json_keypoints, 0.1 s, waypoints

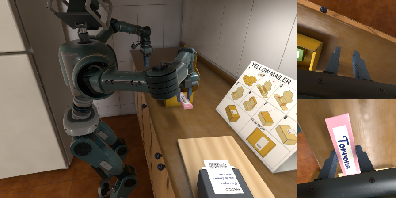R 423 -250 124, 2 0 -100, 99 -15 1, 39. L 381 211 150, 1 -1 -100, 0 100 -1, 26. Base. Camera 41 -929 552, 26 83 -49, 95 -31 -2
{"right": {"points": [421.1, -250.3, 243.9, 393.7, -245.4, 123.5, 452.1, -254.1, 124.4]}, "left": {"points": [380.6, 211.9, 270.2, 381.5, 234.0, 150.1, 381.3, 188.0, 150.4]}, "base": [0.0, 0.0, 0.000]}

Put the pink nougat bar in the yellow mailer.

{"right": {"points": [430.8, -195.5, 242.9, 404.4, -190.2, 122.6, 460.8, -197.5, 123.3]}, "left": {"points": [380.4, 210.7, 269.9, 381.8, 233.7, 149.9, 381.5, 187.8, 149.9]}, "base": [0.0, 0.0, 0.001]}
